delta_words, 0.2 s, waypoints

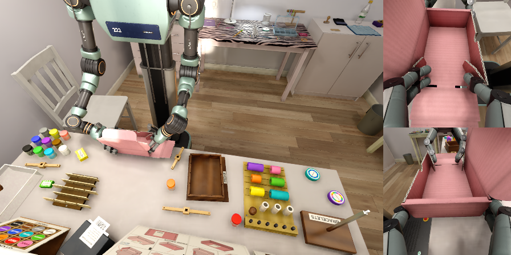R -376 792 614, 89 44 -15, -17 0 -99, 116, tips 0 -67 146, 12 66 147, -12 65 147. L -207 769 583, -63 77 12, 20 1 98, 58, tips 0 38 146, 12 -36 147, -12 -37 147. Base. Camera 817, 1 74 67, 100 -1 0

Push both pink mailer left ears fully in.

R right 2 tipaway 0 close 16t500524504i500479504m500482503 L right 21 up 25 near 1 tipnear 2 cw 1 tipright 1 close 21t500488500i500512500m500512500 B500500500
